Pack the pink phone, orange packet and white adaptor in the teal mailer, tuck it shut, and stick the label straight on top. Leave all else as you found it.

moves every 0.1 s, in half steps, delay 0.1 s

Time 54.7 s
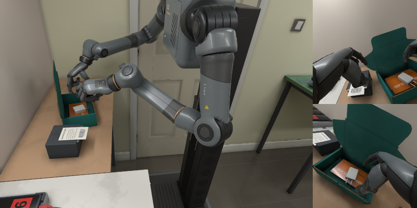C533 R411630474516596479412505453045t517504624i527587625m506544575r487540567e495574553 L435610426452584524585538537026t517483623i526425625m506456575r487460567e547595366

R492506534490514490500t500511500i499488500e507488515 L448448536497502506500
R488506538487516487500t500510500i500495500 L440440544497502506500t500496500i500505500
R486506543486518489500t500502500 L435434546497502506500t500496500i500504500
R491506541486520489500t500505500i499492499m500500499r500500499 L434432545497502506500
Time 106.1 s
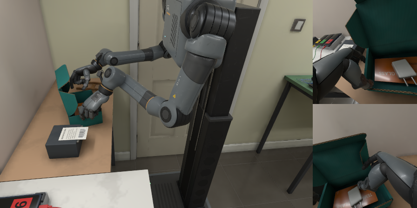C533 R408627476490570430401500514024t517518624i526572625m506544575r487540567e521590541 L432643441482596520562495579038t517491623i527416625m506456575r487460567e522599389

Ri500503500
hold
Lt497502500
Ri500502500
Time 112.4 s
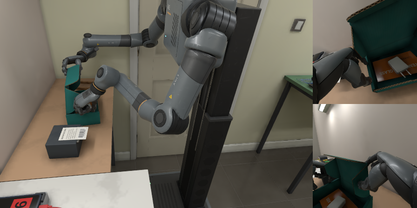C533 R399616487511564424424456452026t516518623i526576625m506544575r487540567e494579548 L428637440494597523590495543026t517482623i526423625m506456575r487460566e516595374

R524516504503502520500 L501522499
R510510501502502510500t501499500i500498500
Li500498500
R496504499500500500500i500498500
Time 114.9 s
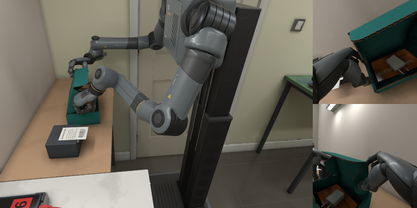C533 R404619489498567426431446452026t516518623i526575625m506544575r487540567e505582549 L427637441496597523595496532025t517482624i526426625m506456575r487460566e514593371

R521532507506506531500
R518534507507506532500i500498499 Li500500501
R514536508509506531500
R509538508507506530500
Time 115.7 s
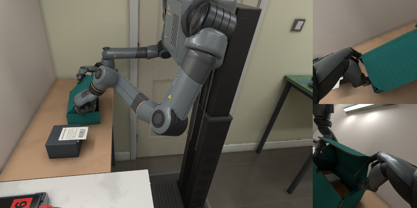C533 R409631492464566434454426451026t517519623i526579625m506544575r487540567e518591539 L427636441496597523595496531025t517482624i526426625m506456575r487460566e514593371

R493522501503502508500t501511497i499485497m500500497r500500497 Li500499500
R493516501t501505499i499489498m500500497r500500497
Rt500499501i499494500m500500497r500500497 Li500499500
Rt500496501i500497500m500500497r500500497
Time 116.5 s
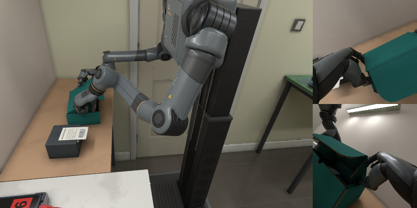C533 R408635492458563435459423451015t517528622i526573625m506544567r487541560e517593536 L427637441496597523595496532025t517482624i526425625m506456575r487460566e514593371

R497510500t500494501i500499500m500500503r500500503 L503510500e493496496
R496512501m500500503 L504496496i500499501
R497514500i500499500m500500503r500500502 L506476491503496500500
R499514501i500499500r500500502 L511454489509492511500i500501500
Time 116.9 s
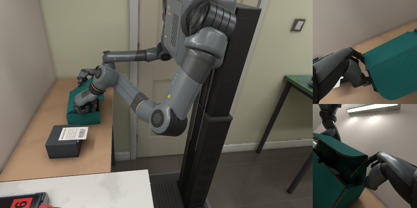C533 R408635492458563435459423451015t518528622i526574625m506544570r487541563e517593536 L428636440498597523595494531026t517482624i526423625m506456575r487460566e514593370

Rm500500502 L521442490506490520500
Ri500498500 L527440495500490525500
Rr500499501 L534440508490494527500
L537440522482500527500e507502501
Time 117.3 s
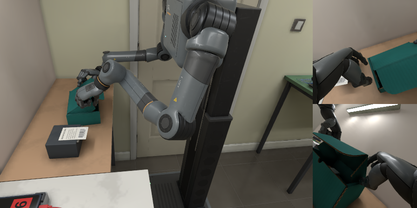C533 R408635492458564435459423451014t518530622i526576625m506544573r487541564e517593536 L432625438484595526593506537025t517482624i526424625m506456575r487460566e521594367

L527454546475502526500e482504521
L512474571475504523500e464508548
R499512499m500500501 L498492593478504520500e456508574
L490504608479504519500e450504588
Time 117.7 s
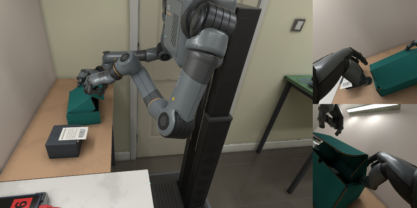C533 R408635492458564435459423451014t518530622i526576625m506544573r487540565e517593536 L437615447465593512589529534025t517482624i526424625m506456575r487460566e518595372

L486508612480502520500e450496597
L484510608482502519500e457490598
L481516588486502514500e467488582
L478524560492502509500e469484554
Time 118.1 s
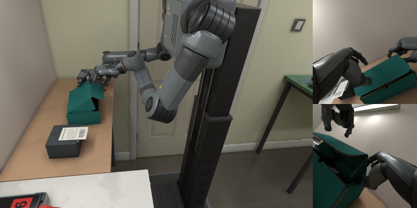C533 R408635492458564435459423451014t518530622i526576625m506544574r487540565e517593536 L435615470452588499584547527025t517482624i526424625m506456575r487460566e508594392

L475528534e466480529
L472530514500502500500e465478513
L472530503e466480500
L470528496e467482496
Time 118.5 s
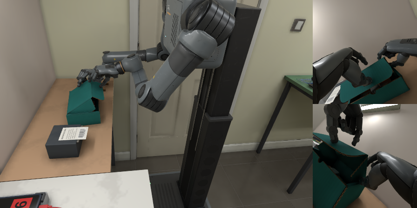C533 R408635492458564435459423451014t518530622i526576625m506544574r487540565e517593536 L430621479448585495582551524026t516482624i526424625m506456575r487460566e501590401

L469522492e467480493
L467516490e467478493
L470510490t501499500e472480495
L476508493e477486497
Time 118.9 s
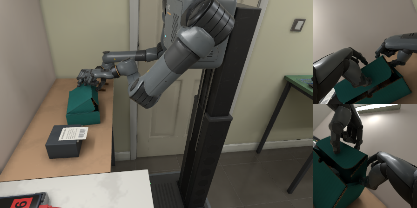C533 R408635492458564435459423451014t518530622i526576625m506544574r487540565e517593536 L424625478448586496583551524027t516484624i526424625m506456575r487460566e494586400

L484506496t502498499e487492499
Lt502497499
Lt503496499
hold
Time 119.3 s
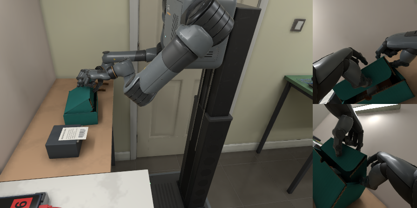C533 R407635492458564435459423451013t518530622i526576625m506544574r487540565e517593536 L421626477449586496583551524028t515485623i526424625m506456574r487460566e491584399

Lt503495500
L497510500500502500500m500500501
L499522499500504500500t503494500
L500530500500504500500
Rt500488502 L504534501500504500500t503494500
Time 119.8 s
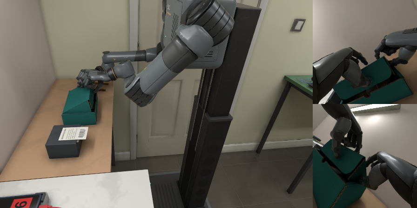C533 R407635492458564435459423451012t517531622i526574625m506544574r487540565e517593536 L421628476449586496583551522027t517484623i526424625m506456574r487460566e492584398

Rt500485502i500501500m500500501r500500502 L517526500
Rt500483502 L531514500
R503506500t500480502 L541504498i500502499
R501502501t499478502 L545500497t499500500e510508484
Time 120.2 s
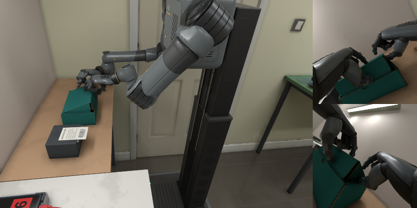C533 R408635492458564435459423451014t519529622i526575625m506544575r487540567e517593536 L426632476448586497583551521025t519479623i527420626m506456575r487460566e494586398

R500492503t497477502 L534506494t498503500i499506499
R499480504t496478501 L517518494i500506499
R497474509t496481500 L506532491t499503500i500506499
R499472516t496487499 L503540489i499505500
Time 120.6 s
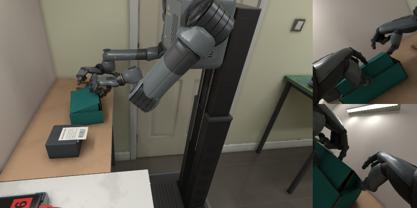C533 R408631492459564435459423451031t518512624i526575625m506544575r487540567e518592537 L432634475448586498583551521025t517481623i526424624m506456575r487460566e495587395

R502470518t498496500 L503540491
R506468517t500510500 L503534494
R506474517t501513500 L501522499
R506480514t501511500 L501512499i500501500
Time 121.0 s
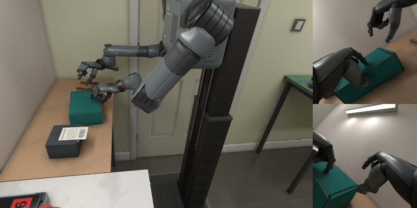C533 R409625496458564435458423451034t516509624i526575625m506544575r487540567e521591540 L432642474448586497584551521025t517482623i526427625m506456575r487460566e498589396

R509484514t501506500 L501484496
R514484517 L501450490i500502500
R519486515 L503428489i500499500e483490469
R520486514 L506430491e483488475
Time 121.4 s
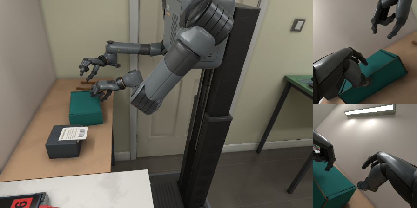C533 R411622500459564435458423451026t517517624i526575625m506544575r487540567e524589543 L433635473449586498584551521024t517483623i526427625m506456575r487460566e497589393

R513490510 L503454494i500498500
hold
L500498500
hold
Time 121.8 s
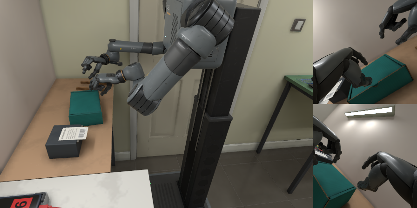C533 R413620501458564435459423451026t517517624i526575625m506544575r487540567e526588544 L433627471449586497584551521025t517483623i526425625m506456575r487460566e495587390

hold
R501500499
hold
R504498499
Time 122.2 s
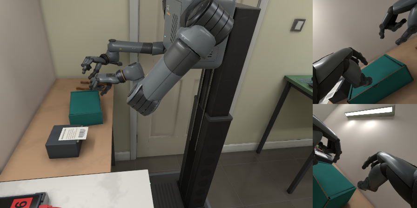C533 R413620501458564435459423451026t517517624i526575625m506544575r487540567e526588544 L433627471449586497584551521025t517483623i526425625m506456575r487460566e495587390

hold
R503500500
hold
L500500500
hold
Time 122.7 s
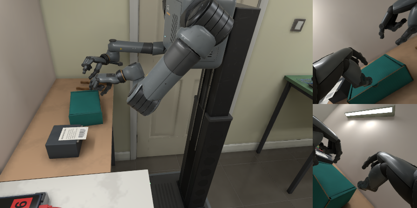C533 R414620501458564435459423451026t517517624i526575625m506544575r487540567e527588544 L433627471449586497584551521025t517483623i526425625m506456575r487460566e495587390

Lt499503501i500495501m500500504
Lt499512502i501487502m500495522
Lt500522500i502477500m500471542
Lt500525498i502478498m500448542
Lt501519497m500448525
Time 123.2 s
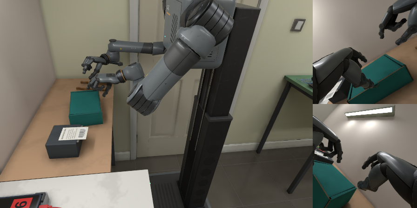C533 R414620501458564435459423451026t517517624i526575625m506544575r487540567e527588544 L433627471449586497584551521058t517499625i528407626m506442610r487460566e495587390

Lt500510498i501491498m500464507
Lm500483500
hold
R499500499 L501500496t500498500i499506501m500503499
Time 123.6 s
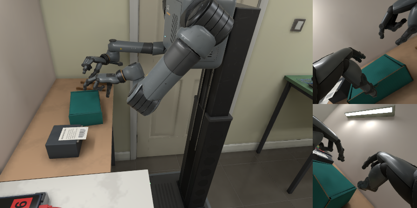C533 R414620501458564435459423451026t517517624i526575625m506544575r487540567e527588544 L433627471449586497584551521096t517513622i529394624m506395625r487460566e495587390

R496500493504498496500 L511500477499502504500t500492502i499511501m500510500
R491502486507494493500 L519502455499504510500t500487502i499511501m500512500
R487502479511492489500e472482526 L526504430497504514500t500484501i499512500m500512500
R484502473511492486500e465478530 L532504416496502518500t500487500i499511500m500512500
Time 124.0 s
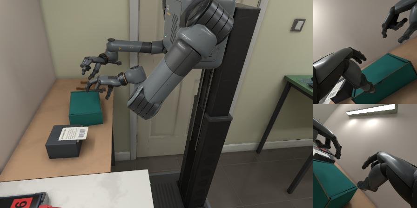C533 R413620499463567436457427447026t517517624i526575625m506544575r487540567e525587545 L436627465445583498582555519081t517503624i528406625m506405625r487460566e496587385

R483502472513490484500e461478526 L533506409495502520500t500490500i499511500m500512500e516486418
R481502473514490483500 L532506405496504518500t500489500i499511500m500512500e518478416
R481502473515490484500 L527508404495504520500t500488500i499511500m500512500e520474419
R483504472514490486500 L526512405495504520500t500490500i500505500m500505500e522474426
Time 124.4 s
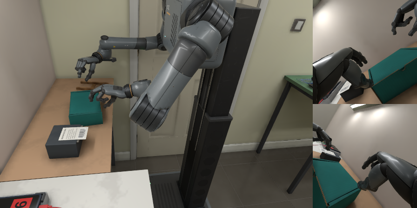C533 R409621494476577441453438437026t517517624i526575625m506544575r487540567e516583551 L442628445434575497574566515051t517488624i527421625m506420625r487460566e500584367

R483504472513490484500 L522516404495504520500t500497500i499506500m500505500e521472433
R483504472514490483500 L519520404495504520500t500498500m500504500e522472440
R481504473515490484500 L516524404495502520500t500497500i500503500m500503500e522472449
R481504473514492486500 L513524409496502518500t500493499i500504499m500503499e521476459
